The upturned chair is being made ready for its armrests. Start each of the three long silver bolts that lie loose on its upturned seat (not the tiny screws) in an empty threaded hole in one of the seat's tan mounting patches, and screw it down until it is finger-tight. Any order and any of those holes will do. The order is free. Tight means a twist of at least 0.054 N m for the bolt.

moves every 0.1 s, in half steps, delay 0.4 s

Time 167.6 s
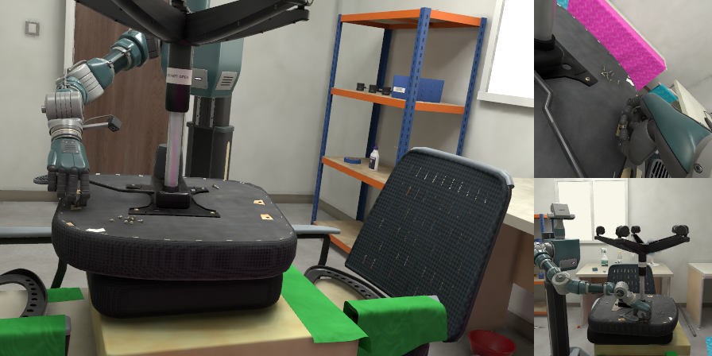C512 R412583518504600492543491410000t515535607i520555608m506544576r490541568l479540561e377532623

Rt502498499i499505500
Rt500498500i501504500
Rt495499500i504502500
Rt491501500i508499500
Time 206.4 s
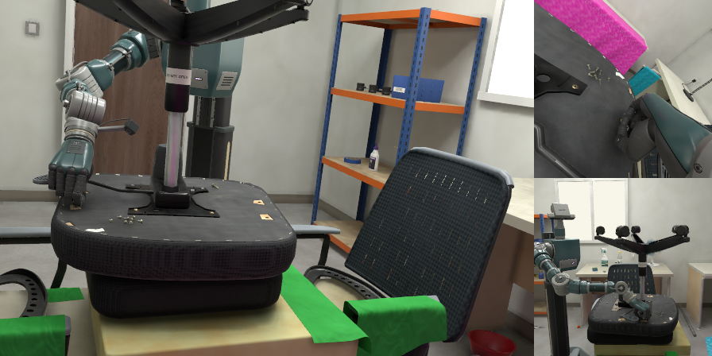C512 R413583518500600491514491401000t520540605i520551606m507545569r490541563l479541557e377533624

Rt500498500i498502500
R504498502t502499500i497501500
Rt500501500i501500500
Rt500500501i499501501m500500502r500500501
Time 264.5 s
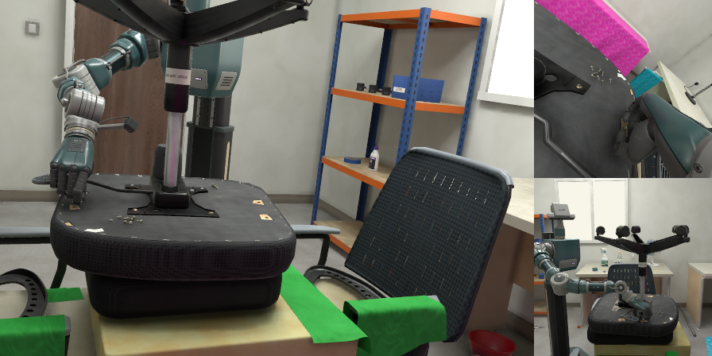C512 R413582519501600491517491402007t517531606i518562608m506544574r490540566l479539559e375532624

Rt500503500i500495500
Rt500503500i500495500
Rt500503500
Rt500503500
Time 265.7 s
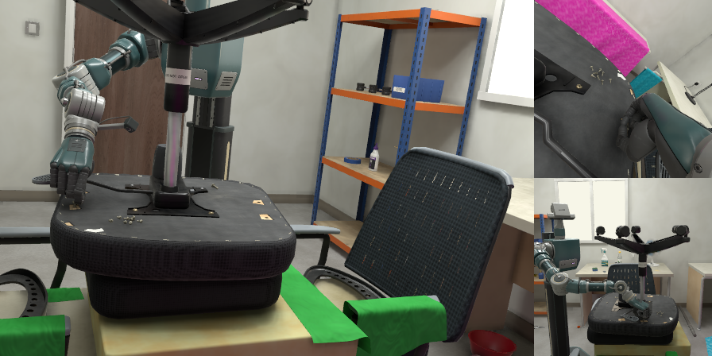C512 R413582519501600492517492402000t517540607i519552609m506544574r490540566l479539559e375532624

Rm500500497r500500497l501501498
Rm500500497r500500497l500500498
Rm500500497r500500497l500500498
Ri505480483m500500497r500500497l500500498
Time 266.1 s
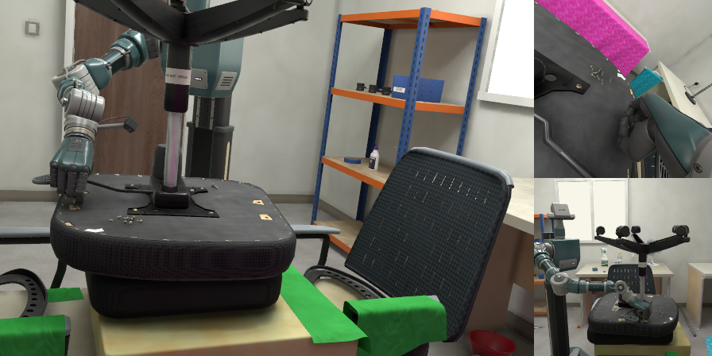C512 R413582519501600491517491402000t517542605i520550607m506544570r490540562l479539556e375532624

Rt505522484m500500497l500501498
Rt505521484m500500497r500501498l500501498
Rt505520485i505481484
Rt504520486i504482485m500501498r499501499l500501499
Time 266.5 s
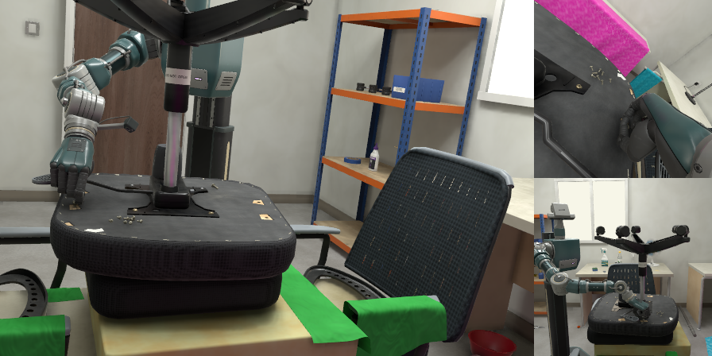C512 R413582519501600491517491402000t517542605i520550607m506544567r491540559l479540554e375532624

Rm500501499r499502499
hold
hold
hold
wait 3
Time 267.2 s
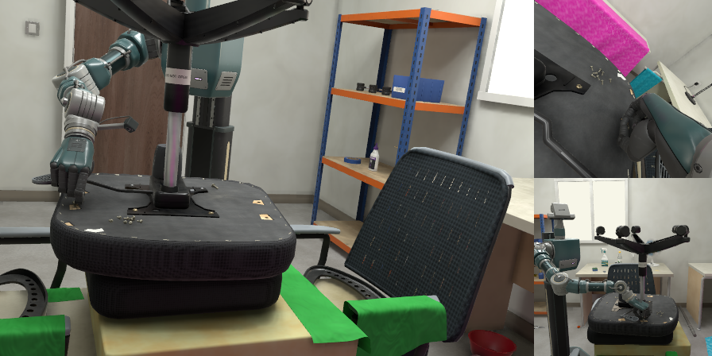C512 R413582519501600491517491402000t517542606i520550608m506545563r490542557l478541552e375532624

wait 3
R502500501500502500500
R502500501500504500500
R502498501500508500500
R501498503500508500500
R501498503500508500500
R501500503501508498500
R501500503501508498500
R501500503500508500500
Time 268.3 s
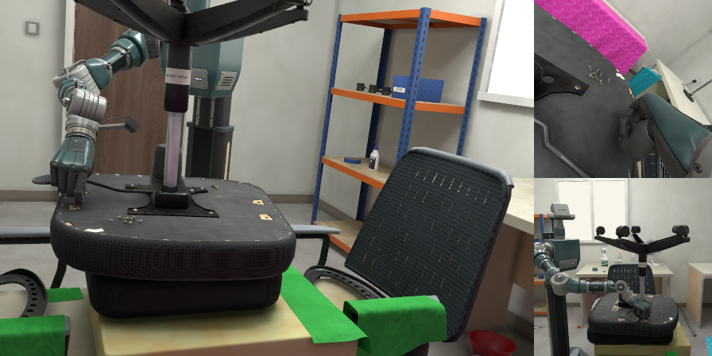C512 R413582519500600491513491401000t517542606i520550608m506545563r490542557l478541552e375532624

R501500503500508500500
R501500503500508500500
R501500503500508500500
R502500501500508500500
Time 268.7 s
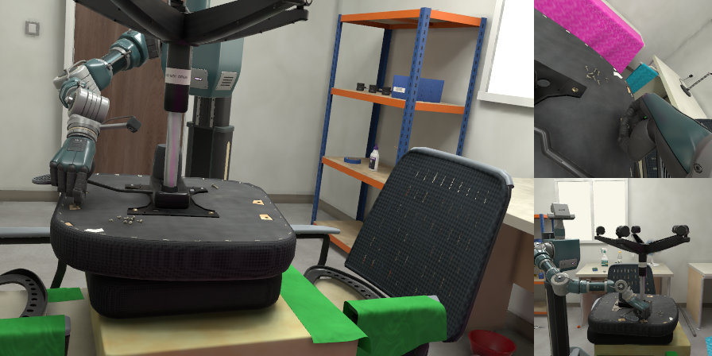C512 R413582519501600492507492401000t517542606i520550608m506545563r490542557l478541552e375532624

R502500501498508499500
R502498501498508499500
R501498503500508500500
R501498503501510498500
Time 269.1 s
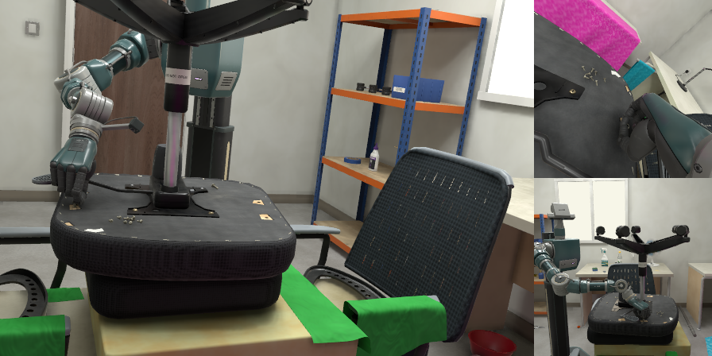C512 R413582519501600492502492400000t517542606i520550608m506545563r490542557l478541552e376533624

R501498503501508498500
R501500503500508500500
R499500502500508500500
R499500502500508500500
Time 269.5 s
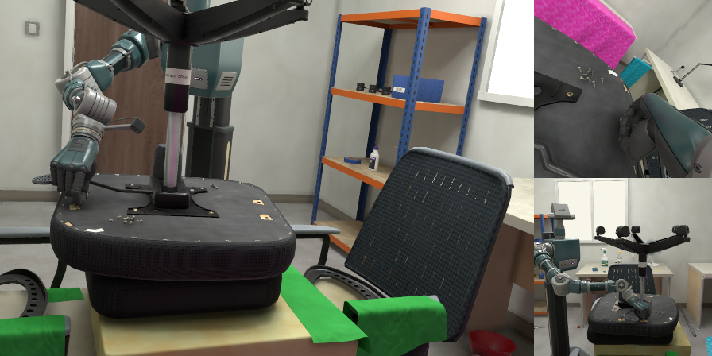C512 R413582519501600492495492400000t517542606i520550608m506545563r490542557l478541552e377533624

R499500502500508500500
R499500502500508500500
R499500502500508500500
R499500502500508500500
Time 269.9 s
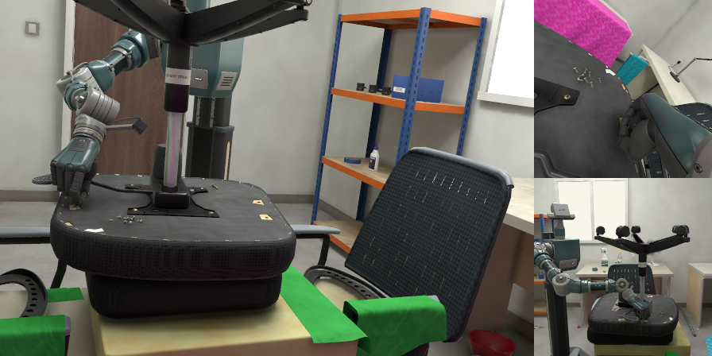C512 R413582519501600492490492401000t517542606i520550608m506545563r490542557l478541552e378534623

R499500502501510498500
R499500502499510497500
R499500502498508499500
R499500502500506500500
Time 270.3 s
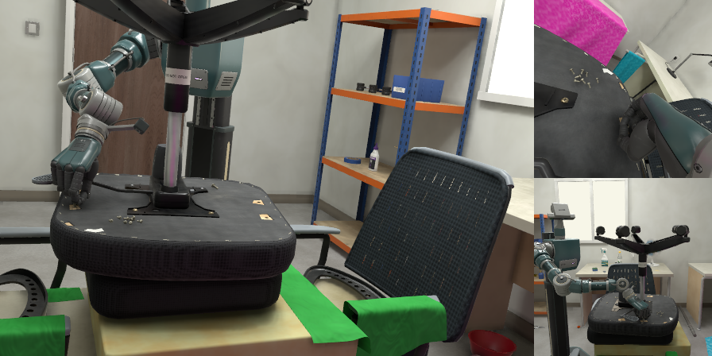C512 R413582519500600492484492402000t517542606i520550608m506545563r490542557l478541552e379534623

Ri504482485
hold
hold
Rt504517488i504484487m500500501r500500501l500500501
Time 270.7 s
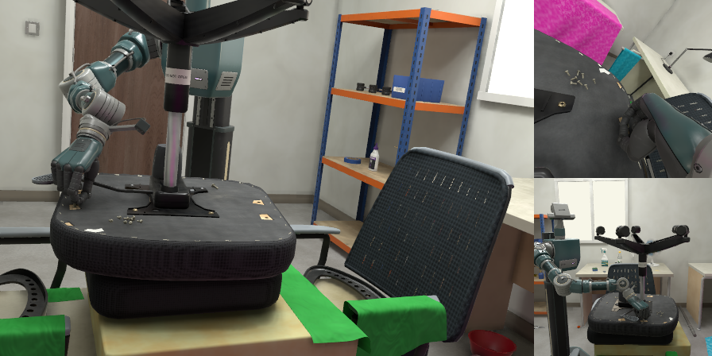C512 R413582519501600492478492403000t517542606i520550608m506545563r490542557l478541552e380534623

R498500504t502505495i501497494m500498504r500500502l501499503
Rt501491501i498512499m500498508r500498506l500499503
Rt501484502i498517500m500499505r500499504l501498506
Rt501486503i498515502m500500503l500500503
Rt500491502i498512502m500500502r500500502l500500503
Rt500497500i499505501m500501504r500500502l500500502
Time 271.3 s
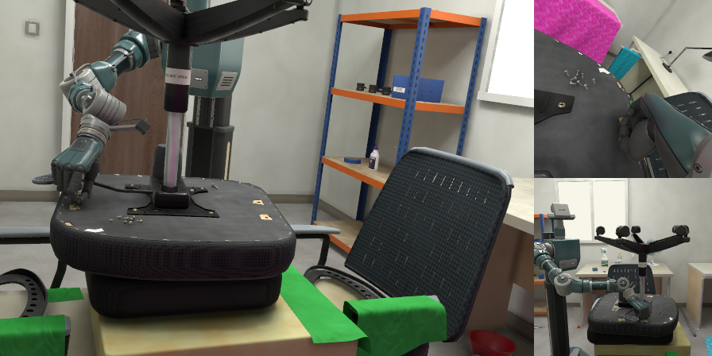C512 R413582519501600492478492403000t517542604i519553606m506543567r490541559l478541554e380534623

Ri500501500r500500502
Ri500498500r500500502
R504498502m500500501r500500502
hold
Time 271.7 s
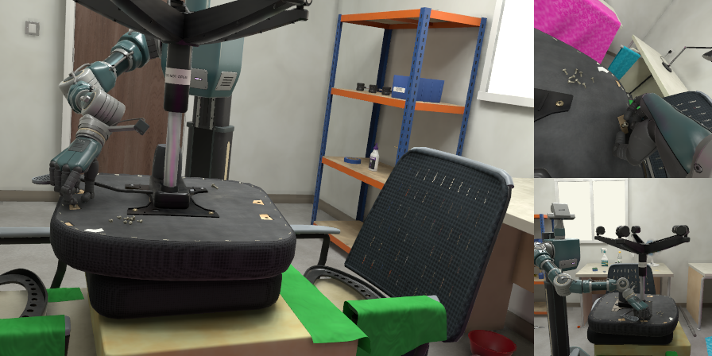C512 R412582520501600492478492403014t518527607i517569608m506543572r490541563l478540558e379534623

hold
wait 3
R502498501
hold
hold
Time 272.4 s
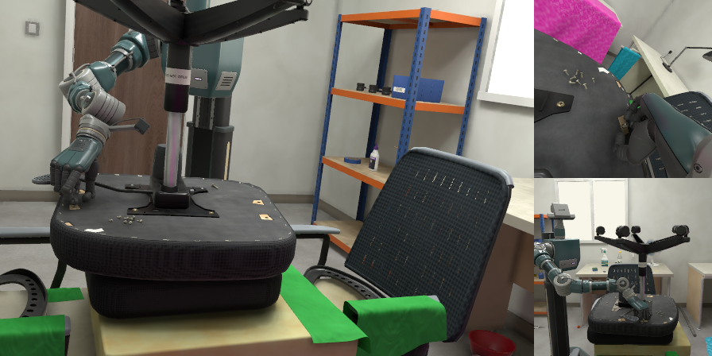C512 R413582519501600492478492403015t518526607i517568608m506544574r490541566l478540559e379534623

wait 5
R502500501499486502500
R502500501499472502500
R499498502498466504500
R499498502498466504500
R502500501501466503500
R502500501501466503500
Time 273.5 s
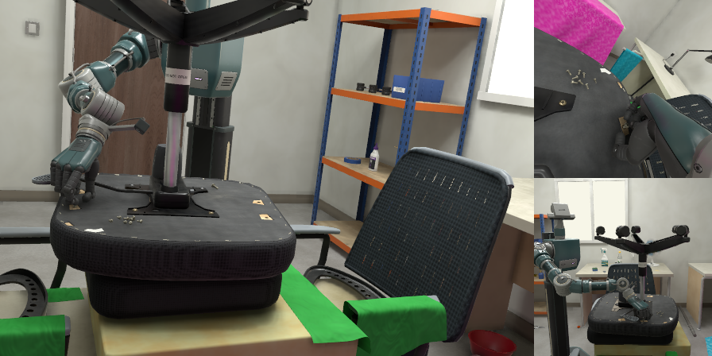C512 R413582519501600492488492401015t518526607i517568608m506544574r490541566l478540559e378534623

R502498501501466503500
R502498501498466504500
R503498499498466504500
R502500501501466503500
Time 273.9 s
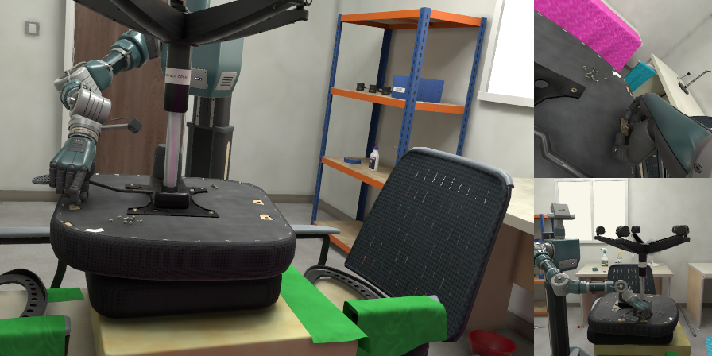C512 R413582519501600492512492401015t518526607i517568608m506544574r490541566l478540559e375533624

R502498501501466503500
R504500502499468502500
R504498502499478502500
hold
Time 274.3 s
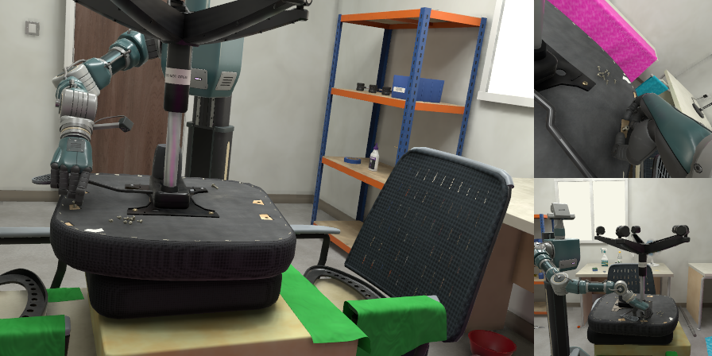C512 R413582519501600492536492407015t518526607i517568608m506544574r490541566l478540559e375531623

hold
hold
R496502498500504500500t500502500i500497500
R492504494501508498500t499501499i500498499
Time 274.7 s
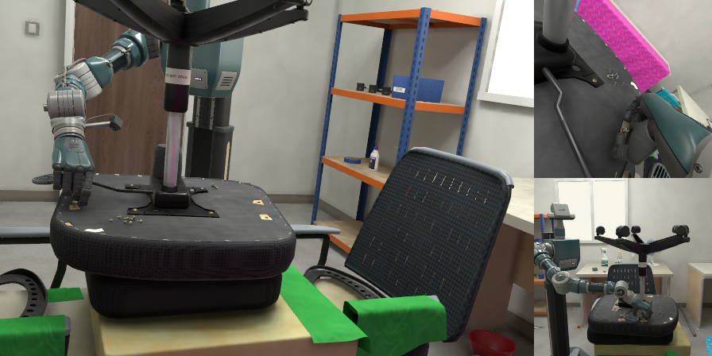C512 R413582519501600491550492414015t518526607i517568608m506544574r490541566l478540559e376530622

R489504491502510496500t500505498i501496498m500500498r500500499l501500499
R491502492502510496500t500500499i500499500m500500501r500499500l501499500
R493502497t500502499i500497499m500500499r500500499l500500499
Rt500500501i500500501m500500501r500500501l500500501
Rt500501500i500498500
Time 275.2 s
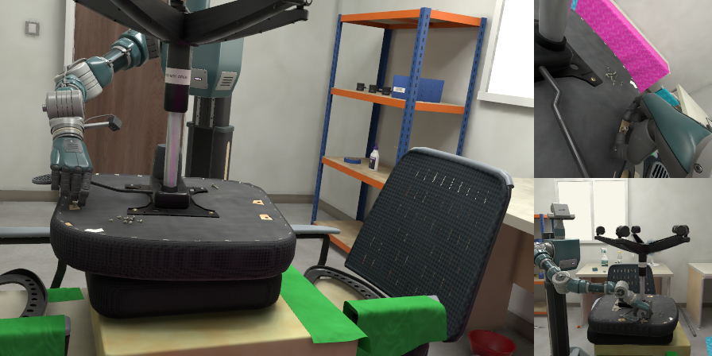C512 R412583517502600492546492412011t517528606i518565607m506544574r490541566l478540559e377530622

R504498502t501505499i501495499m500500498r500500498l500500498
Rt500500501i500501501m500500501r500500501l501500500
Rt500499501m500500501r500500501l500500501
Ri499503501
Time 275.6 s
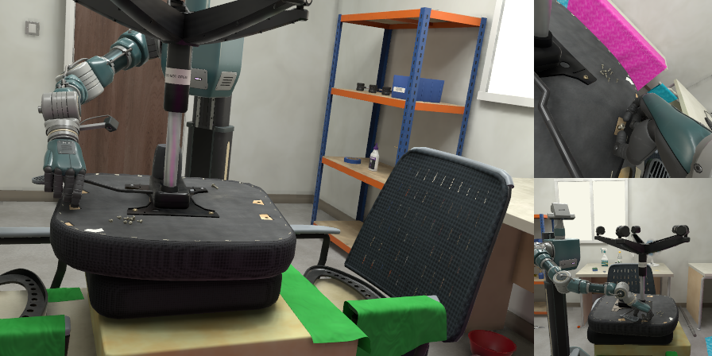C512 R410583517503600492544492410009t517530606i518564607m506543574r490540566l479539559e378530622

R503498503
R505496504
hold
hold
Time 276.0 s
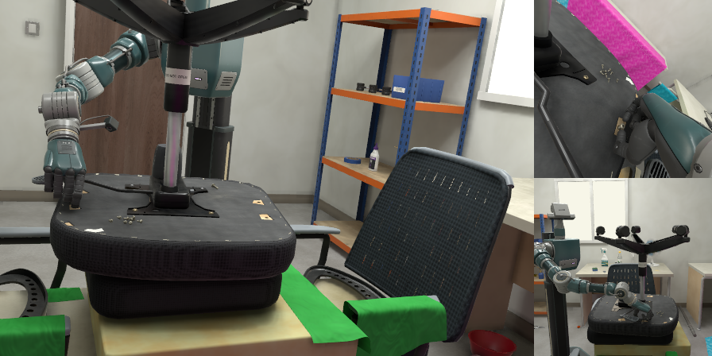C512 R411583517503600492544492410009t517530606i518564608m506543574r490540566l478539560e378530621

hold
Rt500505500i501495500
hold
Ri501495500
Rt500499500i500495500
Rt500497500i500495500
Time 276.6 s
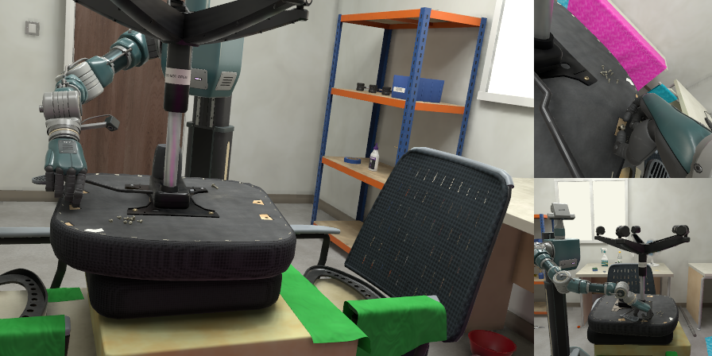C512 R411583517503600492544492410008t517531606i518563608m506543574r490540566l478539560e378530622

Ri500495500
Ri501495500
Rt501503498i501497498m500500499r500500499l501500499
Rt501507497i501495496m500500497r500500497l501500497
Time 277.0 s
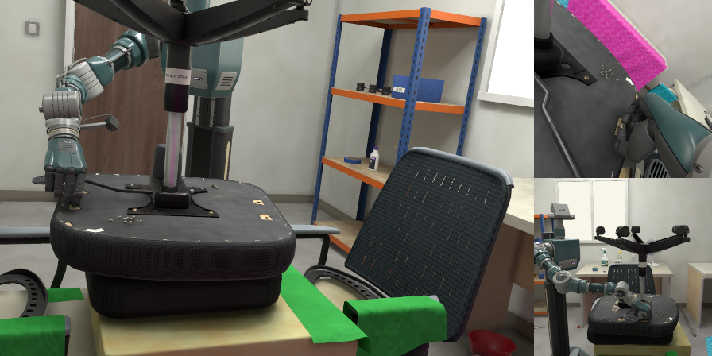C512 R411583517503600492544492410003t517533607i518557608m506543574r490540566l478539560e378530622

Rt501510496i501493494
Rm500500497r500500497l501500497
R503498503t501508497i502492496m500500497r500500497l501500497
Rt500505498i501494497m500500497r500500497
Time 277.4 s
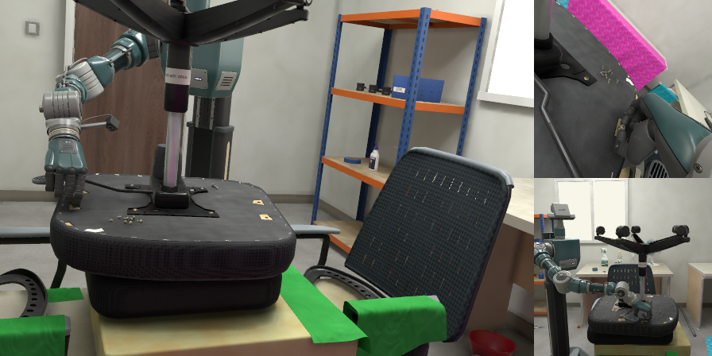C512 R411583517503600493544492410000t518534605i519554607m506543572r490540564l479539558e378530621

Rt500503499i500496499m500500497r500500497l500500498
Ri500496498m500500497r500500497l500500498
Rm500500497l500500498
Rm500500497r500501498l500501498
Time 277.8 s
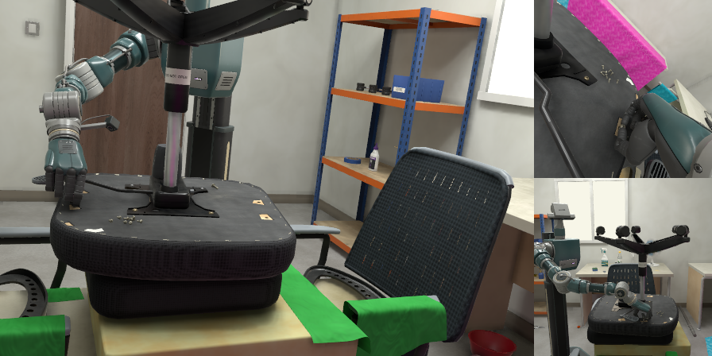C512 R411583517503600492544492410000t518535606i520554608m507544569r490540561l479539555e378530622

hold
hold
Rm500501499r499501499l500501499
hold
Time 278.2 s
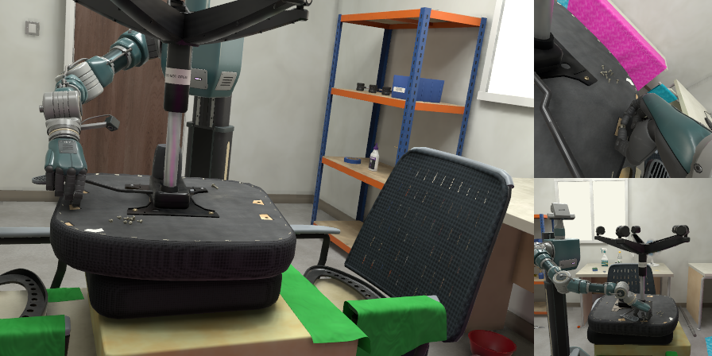C512 R411583517503600492544492410000t517535606i519555608m507544565r490541558l479540552e378530622

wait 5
Rt501506497m500500501r500500501l500500501
Rt500499500i500504500m500500502r500499502l500500502
Rt499498500i501505500m500500503r500499503l500499502
Rt497498500i504503500m500500503l501499502
Rt494500500i506500500r500500502
Rt493501500i507497500m500500502r500500502l501500501
Rt494502500i504496500m500500502l500500501
Rt500505499i500494499l500500501
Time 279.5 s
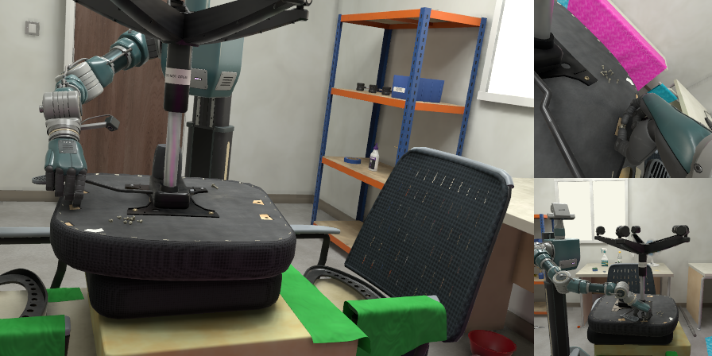C512 R411583517503600492544492410003t517533606i520559608m507544566r490541559l478541553e378530622

Rt505509497i495491496r500500501l500500501
Rt508511496i494489494m500500501
Rt507508497i495491495r500500501
Rt507507497i497492496
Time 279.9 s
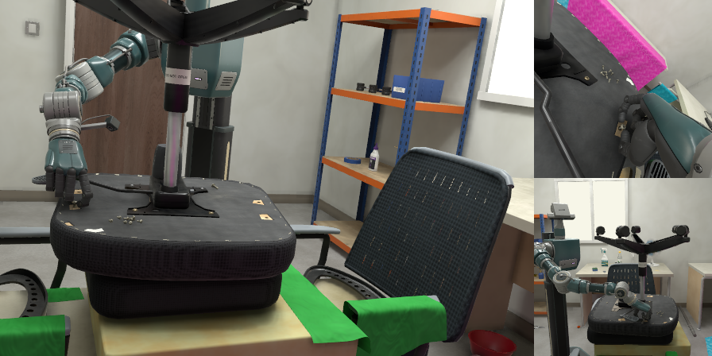C512 R411583517503600492544492410001t509534606i527556608m507544569r490541561l478540555e378530622

Rt507507497i498492496r500500501l501500501
Rt507508496i497492495
Rt507508495m500500501
R505500504
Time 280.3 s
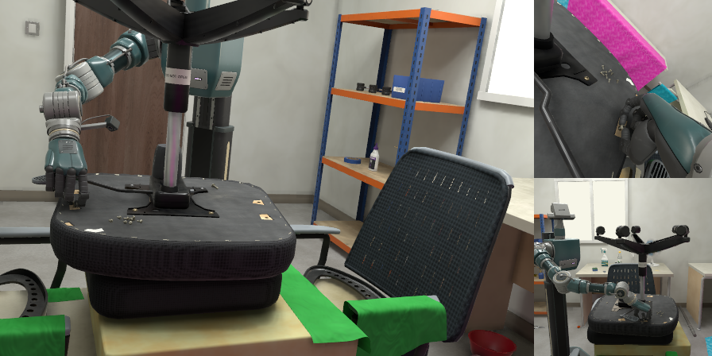C512 R411583517503600492544492410000t512538606i523553608m507544570r490541562l478540556e378530621

Rt507508495
hold
hold
Rt502495501i500503500
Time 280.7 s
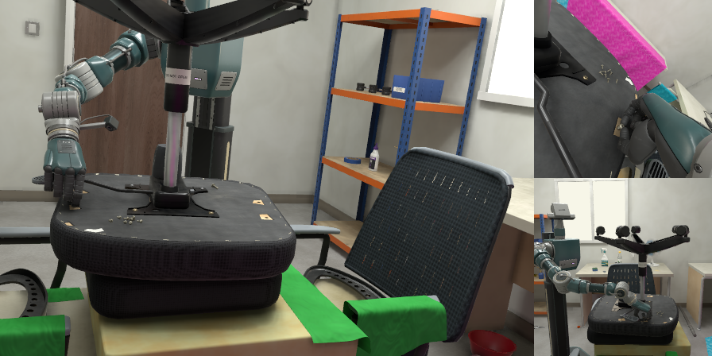C512 R410583516503600492543492410000t516538605i519553608m507544570r490541563l479540557e377530622

Rt502494501i499506500
Rt502494501i499506500
Rt498498500i501503500
Rt494500500i505501500
R502500501t491501500i508498500
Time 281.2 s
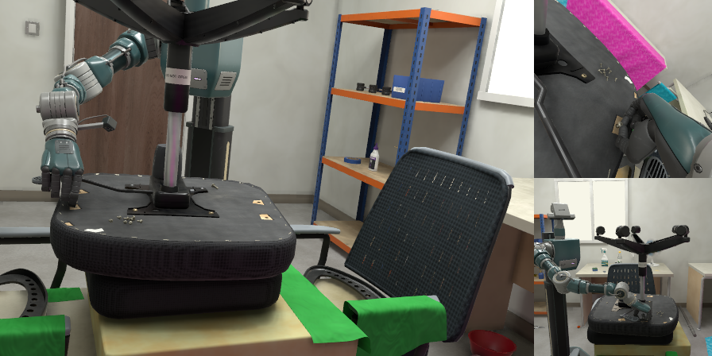C512 R410583516503600492543492410000t518537605i519555608m507544571r490541563l479540557e377530622

R499498502t492502500i508497500
Rt496504499i503495499
R502498501t502508498i497492497
Rt507511497i494489495
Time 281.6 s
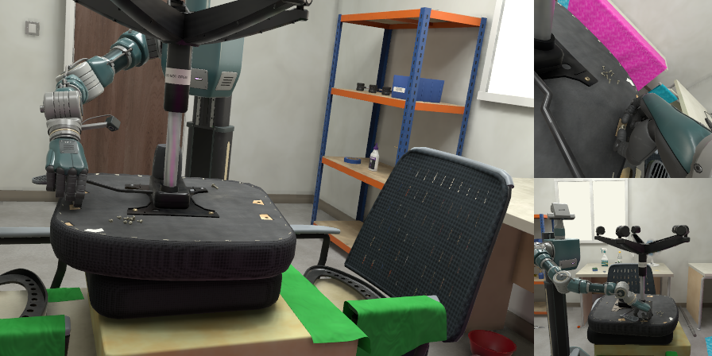C512 R411583517503600492544492410004t514533606i523559608m507544571r490541563l479540557e378530621

Rt509508498i495490496
R503498503
Rt507507497i495492495
Rt507507496
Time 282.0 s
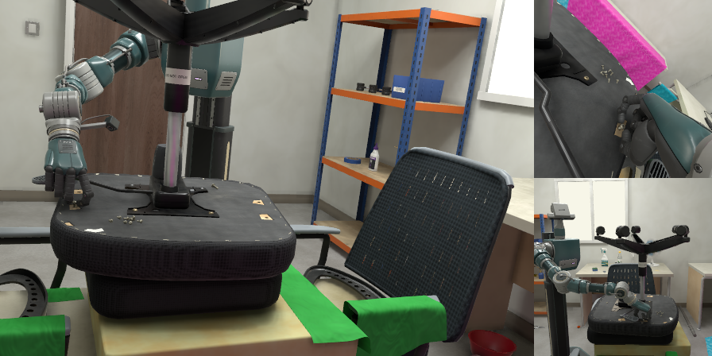C512 R411583517503600492544492410000t510538605i525553607m507544571r490541563l479540557e378530621

hold
R506500507500500500500t507508495
hold
R505502504i495492494
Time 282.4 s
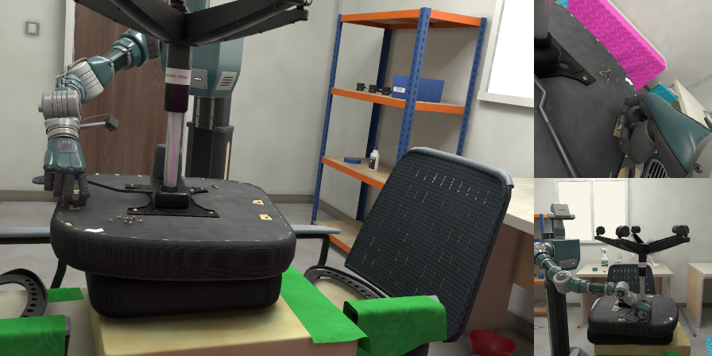C512 R410583516503600492544492410000t513538606i526552608m507544571r490541563l479540557e378530621

Rt508508495
Rt505497501i493502500
Rt505496501i494505500
R508500506t504495500i495506499
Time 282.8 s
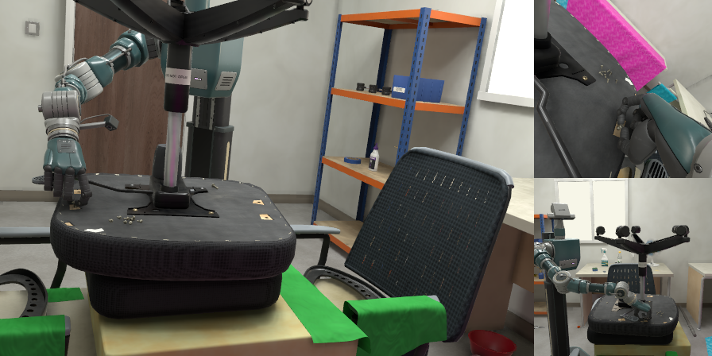C512 R411582517503600492543492410000t514538605i526552608m507544571r490541563l479540557e378530621

Rt502497499i499504499
Rt496499500i503502500
Rt492501500i507499500
Rt491502500i508497500
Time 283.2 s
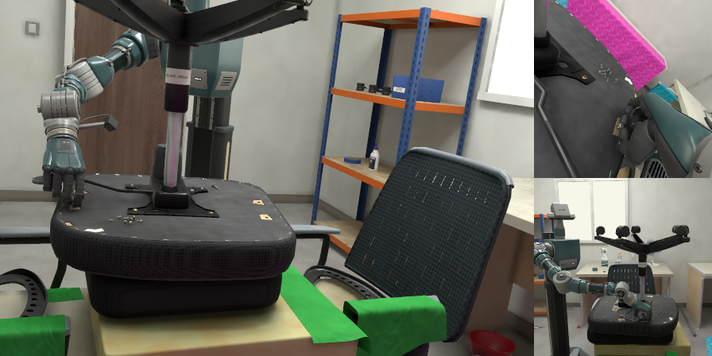C512 R410583517503600493543492410001t518534606i519557609m507544571r490541563l479540557e378530622

R501498503t494503500i505495500
Rt500506499i499493498
Rt506510497i495489496
Rt508511496i494489495
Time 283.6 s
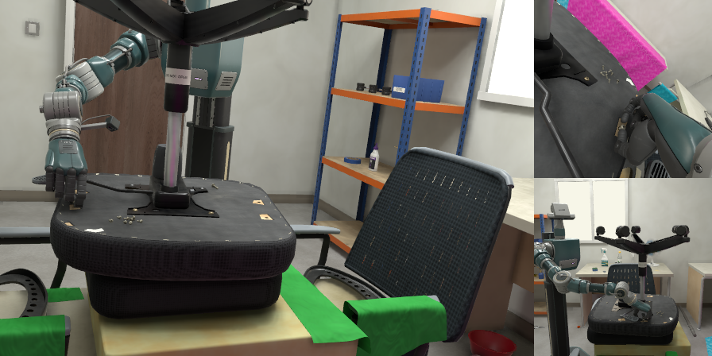C512 R411583517503600492544492410004t513533606i524559608m507544571r490541563l479540557e378530621

Rt507507497
Rt507507497
Rt508507496
Ri496492494
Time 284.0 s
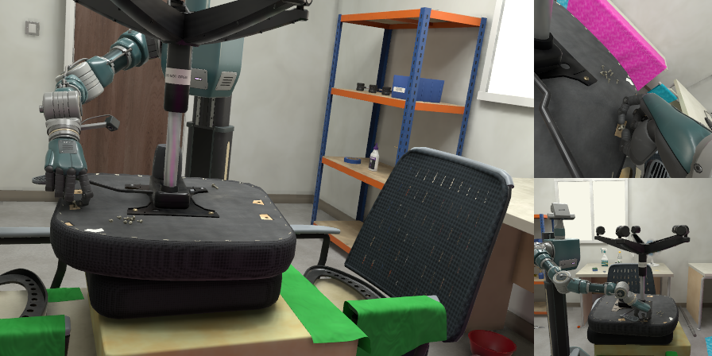C512 R411583517503600492543492410000t511538605i525552607m507544571r490541563l479540557e378530622

hold
Rt507508495
hold
Rt508509495
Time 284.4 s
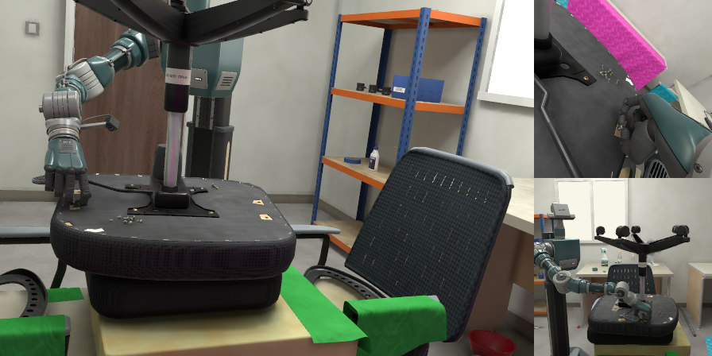C512 R411583517503600492543492410000t513537606i525552608m507544571r490541563l479540557e378530621

hold
Rt505506497i494496497
Rt505500499i493502499
Rt505495500i494506499
hold
Rt502497500i500503500
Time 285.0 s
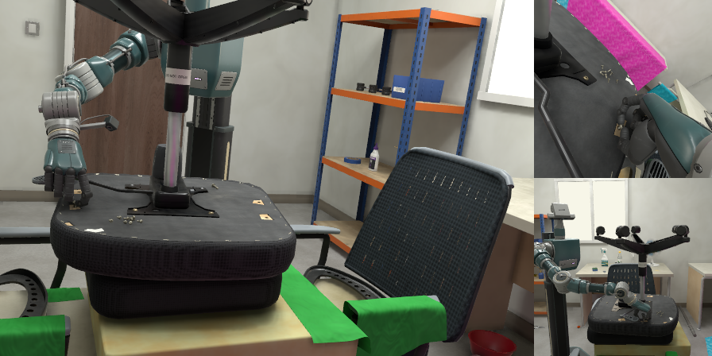C512 R411583517503600492544492410000t514537605i524553609m507544571r490541563l479540557e378530622

hold
Rt499500500i501500500
Rt500500501i500500499
Ri499501500m500500501r500500501l500500501
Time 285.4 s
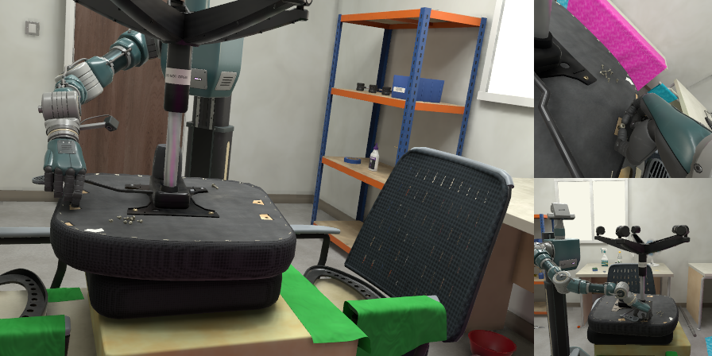C512 R411583517503600493544492410004t518533605i519559608m507544571r490541563l479540557e378530622

Ri499503500m500499503r500500502l500499503
Rr500500502
Rt499500500r500500502
R502500501
hold
